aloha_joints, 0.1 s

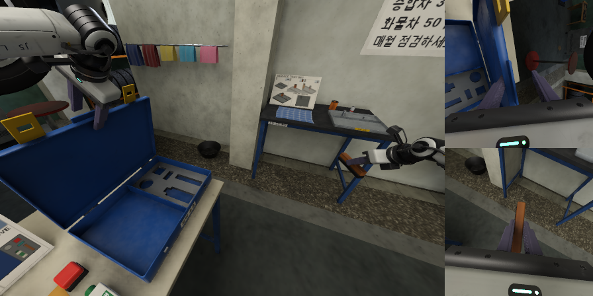R joints 88 77 -106 63 -72 34 -15, 572 -660 111, 64 -8 -76, -13 -99 0, 21. L joints 124 26 -115 72 -100 98 7, 616 330 373, 32 58 -75, 36 66 66, 65. Torso joints 375. Base. Camera 156 -12 559, 80 -11 -59, -13 -99 0
[2.157, 0.454, -2.009, 1.261, -1.742, 1.714, 0.129, 0.51, 1.538, 1.352, -1.857, 1.091, -1.255, 0.599, -0.263, 0.17, 0.375, 0.000, 0.000, 0.000]

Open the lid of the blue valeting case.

[2.121, 0.480, -2.050, 1.195, -1.822, 1.639, 0.062, 0.51, 1.539, 1.353, -1.857, 1.092, -1.258, 0.599, -0.261, 0.00, 0.375, 0.000, 0.000, 0.000]
